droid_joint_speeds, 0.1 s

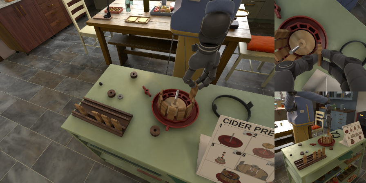R joints 116 12 -112 105 -65 22 58, 681 93 196, -3 4 -100, -57 82 5, 3, tips 0 -15 176, 15 11 178, -15 11 178. Torso joints 670. Camera 1145 64 652, -55 -34 -77, -43 90 -9

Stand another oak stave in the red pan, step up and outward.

[-0.20, 0.03, 0.12, -0.02, -0.14, -0.17, 0.06, 1.00, 0.000, 0.000, 0.000, 0.000, 0.000, 0.000, 0.000, 0.000, 0.000, -0.024]
